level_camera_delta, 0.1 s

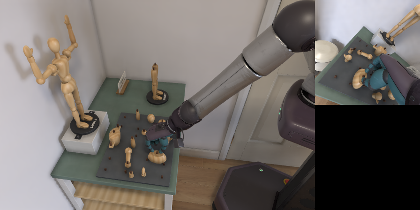R -13 674 489, 0 100 0, -98 0 19, 8, tips 16 30 124, 16 62 126, 6 44 74, -10 40 66, -22 39 59. Camera 745, -1 67 74, 100 1 0

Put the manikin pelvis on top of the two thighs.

R501508500500500500499t500500500i500500500m500500500r500500500l500500500
